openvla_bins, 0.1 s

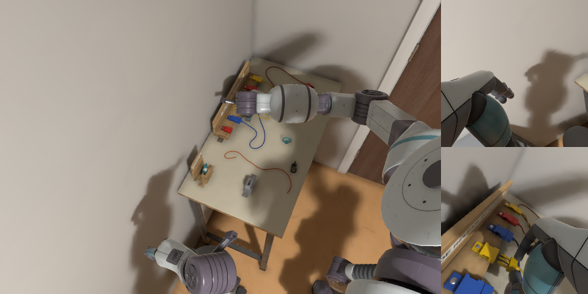R 140 -146 1597, 5 50 86, 46 -78 43, 10, tips 24 36 133, 26 77 135, 9 56 78. L -103 309 983, 5 50 87, 90 36 -26, 119, tips 21 14 152, 30 -130 154, 6 -130 154. Base. Camera 2130, -5 -50 -87

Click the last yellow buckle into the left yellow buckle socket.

127 128 128 128 128 128 0 128 128 128 128 128 128 128 128 128 128 128 128 128 128 128 255 128 128 128 128 128 128 128 128 128 128 128 128
